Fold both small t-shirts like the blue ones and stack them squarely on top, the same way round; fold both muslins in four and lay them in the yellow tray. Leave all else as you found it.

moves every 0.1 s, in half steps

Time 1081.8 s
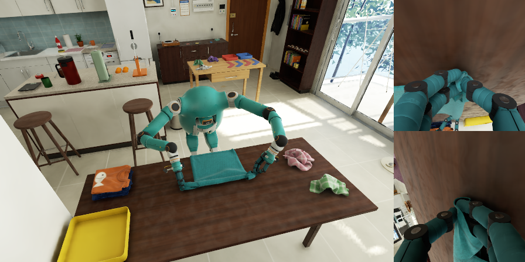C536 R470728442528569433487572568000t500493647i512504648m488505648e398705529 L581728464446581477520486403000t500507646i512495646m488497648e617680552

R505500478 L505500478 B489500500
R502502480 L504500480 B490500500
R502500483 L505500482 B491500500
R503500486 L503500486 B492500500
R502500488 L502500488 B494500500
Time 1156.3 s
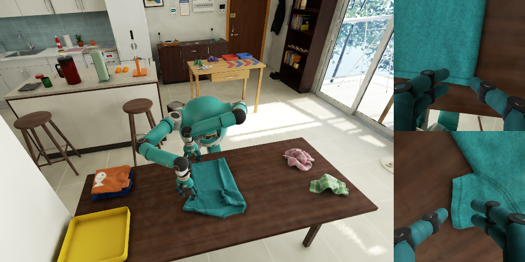C536 R479723419508600497594492466031t500476646i512523646m488523646e417675467 L481723485509600502403509479027t500523645i512479647m488478646e549646491

L481506506
R500500500500500500500
hold
R498502499 L503502499
R495518497500504500500 L504518502
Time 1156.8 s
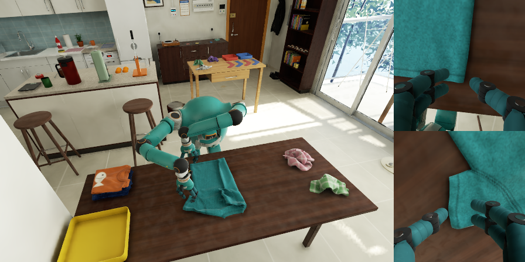C536 R479723418508600497593491466031t500476646i512523646m488523646e417675467 L479723486508600502402509480027t500523645i512479647m488478646e547647491

R490534497500506500500 L505534503
R486542497500506500500 L506542506
R488538498500506500500 L506540506
R494524499 L503524504
R498510499
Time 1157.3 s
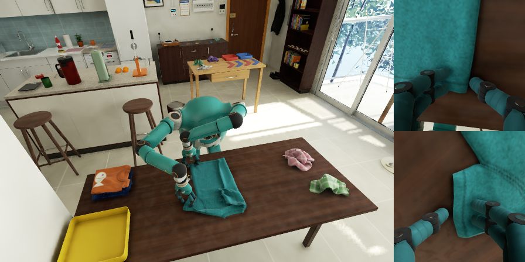C536 R476731417508600497592491461030t500477645i512523646m488523646e415679468 L480732487508600502402509480027t500523645i512479647m488478646e547651490

R500510500500500500500
hold
Rt500498501
hold
Rt500497501
L499502497
hold
Rt500497501
Rt500496501
hold
Rt500503501i500495500m500495500 Lt500496500i500505500m500504500
R501508498 L503502499
R504508497 L504502500
